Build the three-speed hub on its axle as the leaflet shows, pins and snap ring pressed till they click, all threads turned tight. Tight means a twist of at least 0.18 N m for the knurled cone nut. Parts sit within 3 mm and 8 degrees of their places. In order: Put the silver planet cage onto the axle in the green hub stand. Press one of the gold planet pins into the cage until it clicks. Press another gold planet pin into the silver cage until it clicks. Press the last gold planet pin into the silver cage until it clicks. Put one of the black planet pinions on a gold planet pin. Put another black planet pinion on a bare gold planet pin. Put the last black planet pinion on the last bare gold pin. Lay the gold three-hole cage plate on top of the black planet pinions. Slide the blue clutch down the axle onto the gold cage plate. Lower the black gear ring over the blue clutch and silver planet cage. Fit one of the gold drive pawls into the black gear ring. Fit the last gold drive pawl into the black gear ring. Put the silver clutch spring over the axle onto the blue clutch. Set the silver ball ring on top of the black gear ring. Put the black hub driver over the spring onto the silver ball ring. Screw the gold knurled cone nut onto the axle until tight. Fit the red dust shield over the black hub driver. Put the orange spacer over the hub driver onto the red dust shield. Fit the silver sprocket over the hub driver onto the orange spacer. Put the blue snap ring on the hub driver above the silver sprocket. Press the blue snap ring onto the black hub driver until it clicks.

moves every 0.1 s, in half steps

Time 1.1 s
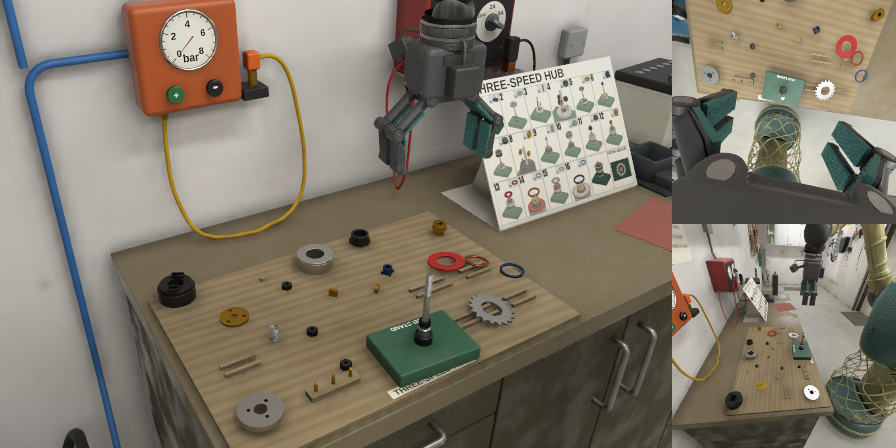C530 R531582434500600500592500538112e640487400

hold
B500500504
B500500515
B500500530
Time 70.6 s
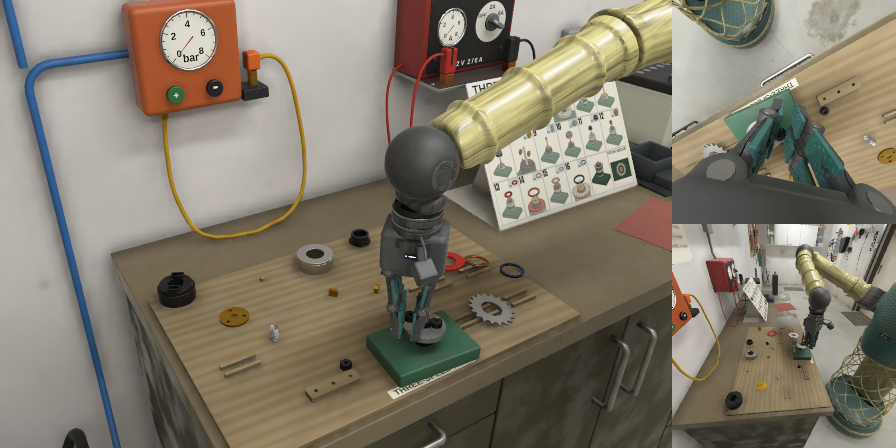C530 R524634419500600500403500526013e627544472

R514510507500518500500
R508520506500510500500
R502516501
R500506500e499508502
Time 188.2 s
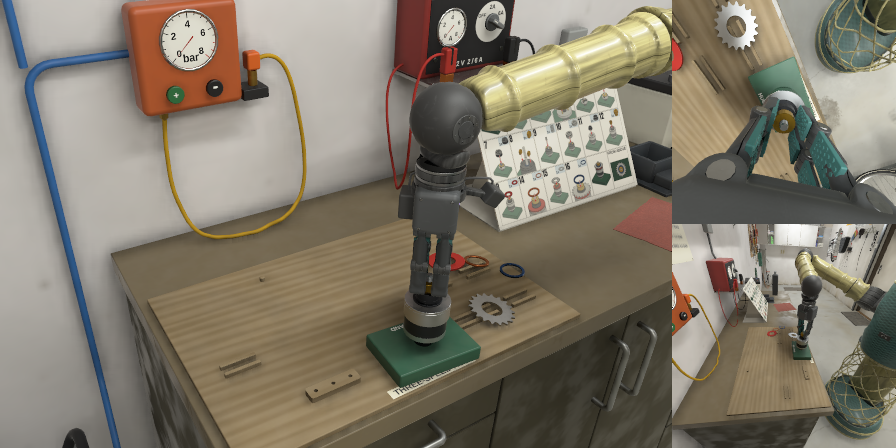C530 R532625431500600500468500405025e643550475

R500498500502606499500e497478490
R500498500502606499500
R500498500500606500500
R500498500500606500500e499474488
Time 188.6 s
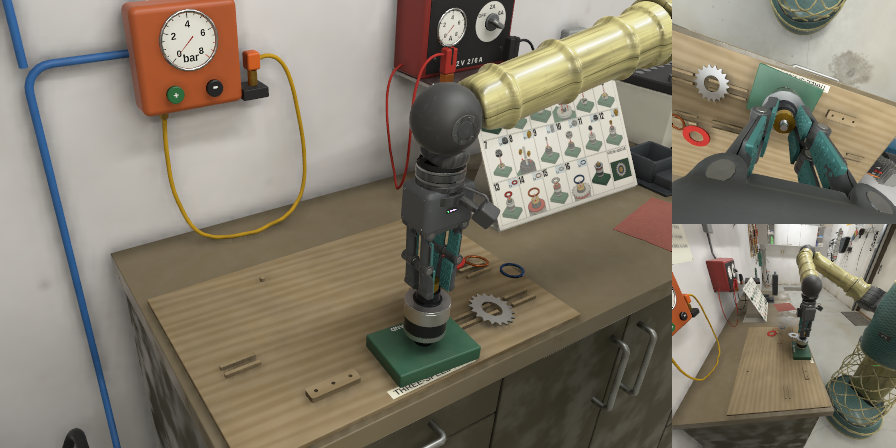C530 R532625431500600500410500457025e643545472

R500498500502608499500
R501498502502606499500e496472486
R501498502501606498500
R501498502501606498500e493468483
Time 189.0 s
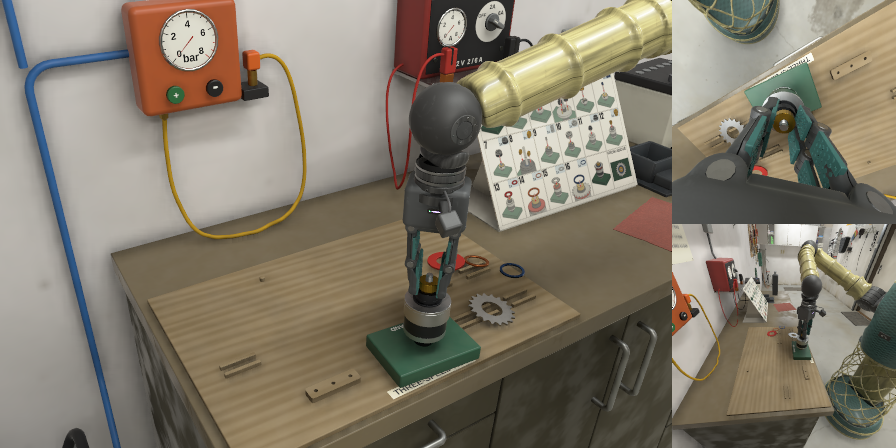C530 R532625431500600500406500535025e642539469

R501498502502606499500
R501498502502606499500e495464481
R502498501501608498500
R502498501501608498500e494460477
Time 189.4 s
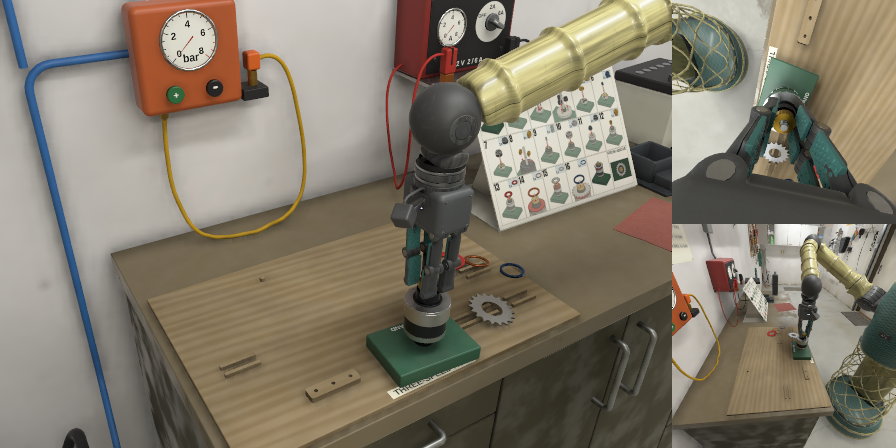C530 R532625431500600500461500592025e641532465

R502498499501606498500
R502498499501606498500e490458472
R502498499501606498500
R502498499501606498500e489454468
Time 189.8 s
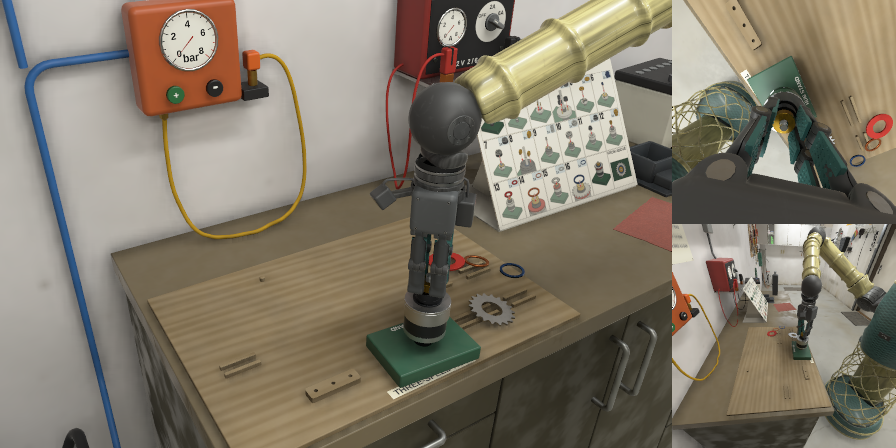C530 R532625431500600500529500596025e640523460

R502498499501606498500
R502498499502606499500e485448459
R502500499502606499500
R502500499501606498500e481446451
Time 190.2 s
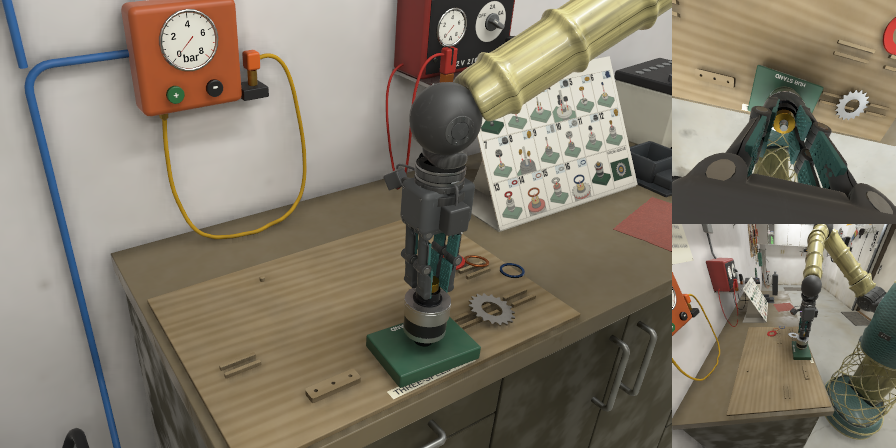C530 R532625431499600500593501537025e637512451

R502500499501606498500
R502500499501606498500e473442439
R501500498501606498500
R501500498501600498500e466444435
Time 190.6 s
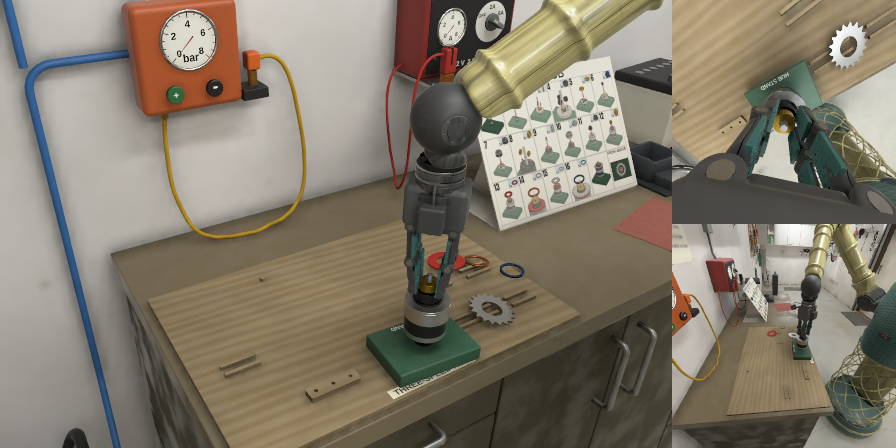C530 R532625432499600500595501468025e631500439

R502500499501562498500
R502500499501522498500
hold
hold
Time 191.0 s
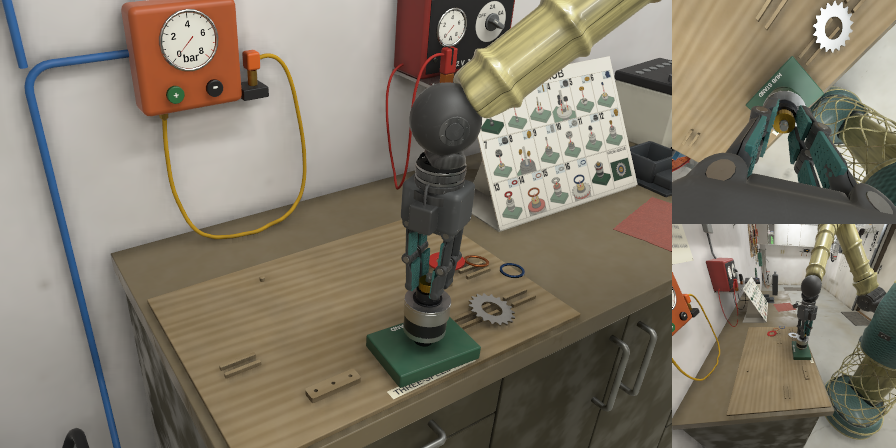C530 R532625431500600500582500443025e628496434

R500500500499498498510
R500500500499498498509
hold
R499498498
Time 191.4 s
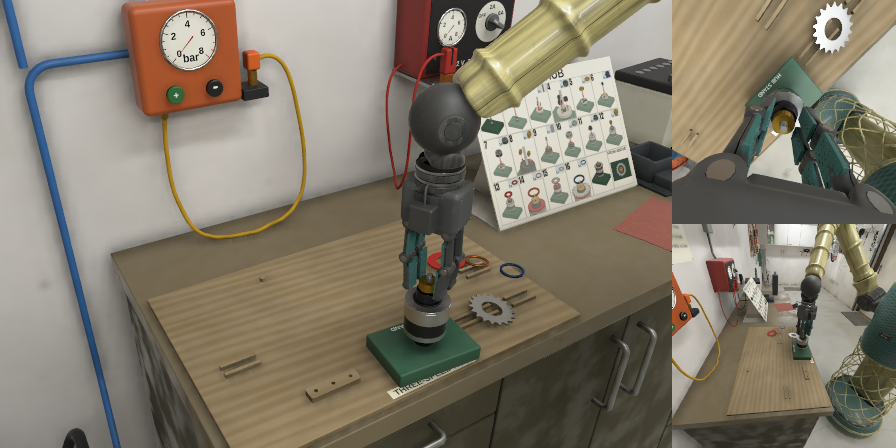C530 R532625432500600500582500443034e628496434

R499498498500492500500
R499500498500456500500e516522529
R500500500500416500500e527546555
R501500502500398500500
